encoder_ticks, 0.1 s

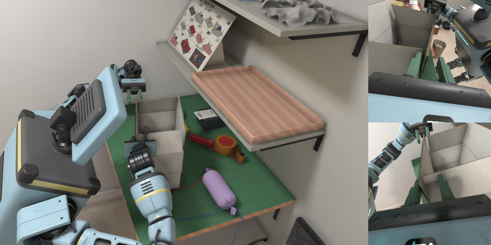R joints 130 46 -68 131 -90 38 22, 407 11 1112, 23 92 -31, 97 -24 1, 36. L joints 112 63 -48 87 -27 94 -59, 467 284 1113, -22 -92 -31, -97 23 0, 36. Torso joints 303. Base. Camera 149 -892 1861, 36 73 -58, 92 -39 7
3531,2569,1279,3542,1025,2475,2297,36,3325,2765,1500,3036,1742,3117,1379,36,303,0,0,2048

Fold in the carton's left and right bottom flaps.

3509,2520,1247,3529,935,2464,2343,36,3287,2776,1498,3082,1736,3079,1362,36,303,0,0,2048
